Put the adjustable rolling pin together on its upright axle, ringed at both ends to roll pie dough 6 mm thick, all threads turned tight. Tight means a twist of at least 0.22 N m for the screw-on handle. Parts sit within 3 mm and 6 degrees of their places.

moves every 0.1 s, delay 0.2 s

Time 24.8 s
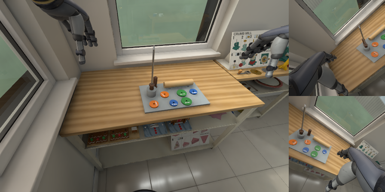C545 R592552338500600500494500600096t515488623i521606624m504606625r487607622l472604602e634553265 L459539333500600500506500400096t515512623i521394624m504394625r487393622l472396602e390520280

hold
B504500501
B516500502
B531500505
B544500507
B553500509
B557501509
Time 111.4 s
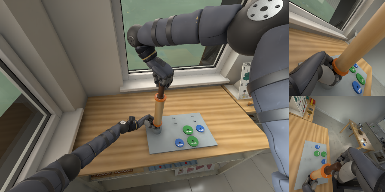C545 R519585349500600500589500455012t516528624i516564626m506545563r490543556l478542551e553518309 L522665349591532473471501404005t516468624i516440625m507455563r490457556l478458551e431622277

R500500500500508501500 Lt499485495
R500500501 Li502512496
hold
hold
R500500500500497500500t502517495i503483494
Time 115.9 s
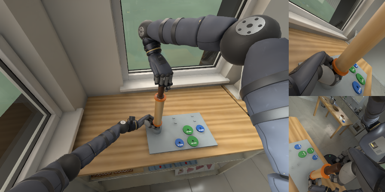C545 R520585350500600500554500416028t515517624i515576626m506544574r490540566l478539559e554525313 L521664349591532473471501404005t517467624i516441625m507455563r490457556l478458551e431622277

R500500501
hold
Rt500504500i500495500
R499501500t500512500i500487500
R498501500t500512500i500487500
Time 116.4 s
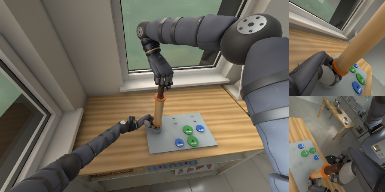C545 R519585350500600500558500419028t515517624i515576626m506544574r490540566l478539559e554525312 L521664349591532473471501404005t517467624i516441625m507455563r490457556l478458551e431622277

R498501501t500511500i500493499
Rt500502499i501494498
Rt501512496i503483495m500500498r500500498l501500499
Rt502522492i504474490m500500497r500500497l501500497
Rt502527491i504472489m500500497r500500497
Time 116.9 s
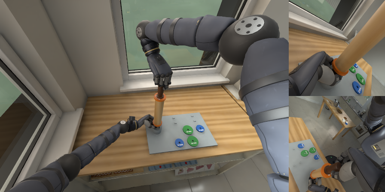C545 R519585350500600500558500419013t515526625i515566625m506544574r490540566l478539559e553525313 L521664349591532473471501404004t517467624i516441625m507455563r490457556l478458551e431622277

R500500500500501500500t503527490m500500497r500500497l501500497
R500500500500507500500m500500497r500500497e499499500
R500500500500514500500t503527490m500500497r500500497l500501498
R500500500500523500500i500473488m500500497r500500497l500500498
R501500500500531500500t506526491m500500497l500500498e518514506
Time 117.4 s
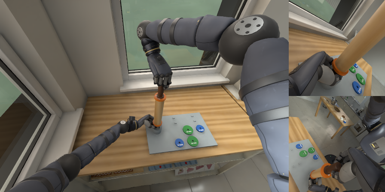C545 R519585350500600500552500415011t514528624i521563626m506544569r490540561l479540555e553525313 L521664349591532473471501404004t517467624i516441625m507455563r490457556l478458551e431622277

R501500500500537500500t508527490m500500497r500501497l500501498e527518506
R501500501500541501500
R501500500500542501500i505474489m500500497l500501498
R500500500500542500500
R500500500500542500500m500501498r500501499l500501499e540504493
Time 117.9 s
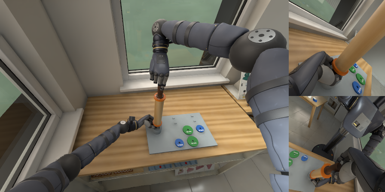C545 R519586350500600500489500401012t515527624i515563625m507544565r490541557l478541552e563531315 L521665349591532473471501404004t517467624i516441625m507455563r490457556l478458551e431622277

R501500500500542500500e546512491
R501500500500542501500
R501500500500542501500r499501499
R500500500500542500500
R500500500500542500500
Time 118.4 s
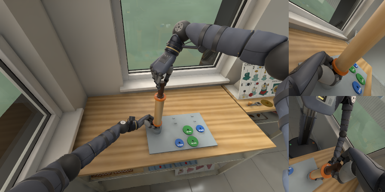C545 R519586350500600500421500438012t516527624i515563625m507545562r490542556l478542551e585534311 L521665349591532473471501404004t517467624i516441625m507455563r490457556l478458551e431622277

R500500500501538500500
R500500499501533501500e520484481
R500500499500525501500
R500500500500517501500
R500500501500509500500 Lt498488496i501509497
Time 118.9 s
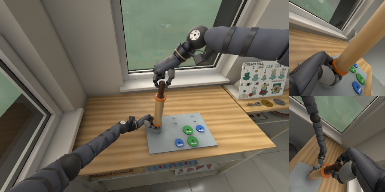C545 R519585350500600500400500503012t516527624i515563625m507545562r490543556l478542551e601529301 L521665349591532473471501404004t517467624i516441625m507455563r490457556l478458551e431622277

R500500500 Lt498486495i501511496
Lt499485495
hold
Rt503521494i503479493 Lt499481493i503516494
Rt501507498i501493498 Lt501469485i505528486m500500501r500501501l501500501
Rt500499500i500501500 Lt503460479i507536479
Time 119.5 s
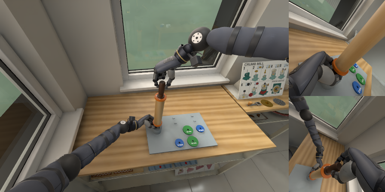C545 R519585350500600500401500515012t516527624i516563625m507545562r490543556l478542551e602526298 L521665349591532473471501404005t517467624i516441625m507455563r490457556l478458551e431622277

Rt500498500i500502500 Lt503460478
Rt500497500i500502500 Lt503460478i506536479r499500500
R500500501496496500500t500496500i500503500 Lm500500499l500500499
R499499502491492500500t500491500i500510499m500499505r500500503l500498504
R499499503488490500500t500493500i500510499m500498507r500499503l500499503
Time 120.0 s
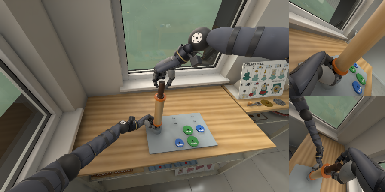C545 R519585350500600500401500514016t515525624i515567626m507545562r490543556l478542551e602526299 L521665349591533473471501404002t517466623i517442625m507455563r490457556l479458552e431622277

R498499503486488500500i500506500m500499508r500498507l501498505
R498499502486488499500m500500506r500499504l500500503e477520520
R498499502486488499500m500500505r500500504l500500503e476525520
R499499503486488499500r500500502l500500502e474526518
R500500503485489499500r500500502
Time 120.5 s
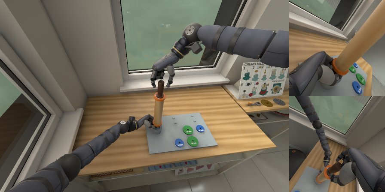C545 R518585350503598478400502495028t515517624i515577625m507543571r490541562l478540556e593534307 L521665349591532473471501404002t517466623i517442625m507455563r490456556l478458551e431622277

R500503501484492498500r500500502l501500501
R499504500483495498500l501500501
R500505500482497497500
R501507500482499496500r500499501l500499501
R501507499484500496500
